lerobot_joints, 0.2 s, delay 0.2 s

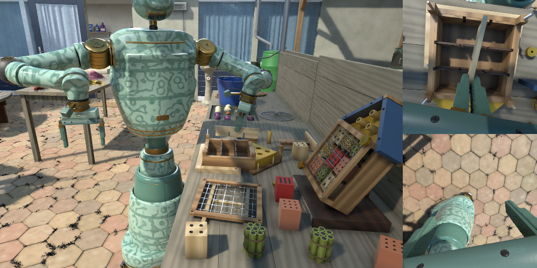R joints 62 75 -68 128 111 -105 97, 346 -331 164, 0 0 -100, -20 -98 0, 110. L joints 50 59 -51 116 123 -117 144, 375 260 155, -14 -20 -97, -82 58 1, 5. Torso joints 383. Base. Camera 1301 -296 514, -87 37 -34, 39 92 1
{"right_j1.pos": 62.2, "right_j2.pos": 75.4, "right_j3.pos": -68.4, "right_j4.pos": 128.1, "right_j5.pos": 110.6, "right_j6.pos": -105.4, "right_j7.pos": 96.7, "right_grip.pos": 100, "left_j1.pos": 49.7, "left_j2.pos": 58.6, "left_j3.pos": -50.7, "left_j4.pos": 116.0, "left_j5.pos": 122.7, "left_j6.pos": -116.8, "left_j7.pos": 143.6, "left_grip.pos": 4, "t1.pos": 382.5, "forward.pos": 0.0, "left.pos": 0.0, "turn_left.pos": 0.0}

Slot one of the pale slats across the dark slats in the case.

{"right_j1.pos": 62.2, "right_j2.pos": 75.4, "right_j3.pos": -68.4, "right_j4.pos": 128.1, "right_j5.pos": 110.6, "right_j6.pos": -105.4, "right_j7.pos": 96.6, "right_grip.pos": 100, "left_j1.pos": 46.0, "left_j2.pos": 53.0, "left_j3.pos": -53.1, "left_j4.pos": 114.7, "left_j5.pos": 112.2, "left_j6.pos": -110.9, "left_j7.pos": 149.5, "left_grip.pos": 0, "t1.pos": 382.5, "forward.pos": 0.0, "left.pos": 0.2, "turn_left.pos": 0.0}
